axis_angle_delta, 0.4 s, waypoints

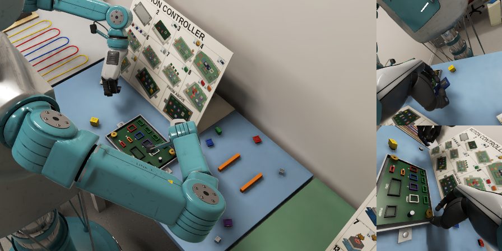R 421 -169 832, 1 2 -100, 64 77 3, 10, tips 15 28 124, 16 62 125, 7 44 74. L 386 96 880, -2 -1 -100, 75 67 -3, 10, tips 17 -28 107, 18 -62 108, 6 -44 68. Base. Camera -84 -778 1917, 42 47 -78, 76 -65 1

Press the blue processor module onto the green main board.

right position: -3.6 1.5 0.0; rotation: -0.24 -0.91 -0.34 0.2; gripper: 1.1; thumb: 0.1 0.1 0.0; index: -0.1 0.3 0.1; middle: 0.0 0.0 -0.1
left position: 0.0 0.0 0.0; gripper: 0.0; thumb: -0.1 -0.1 -0.1; index: 0.1 0.5 -0.3; middle: 0.0 0.0 0.1
base: 0.0 0.0 0.0
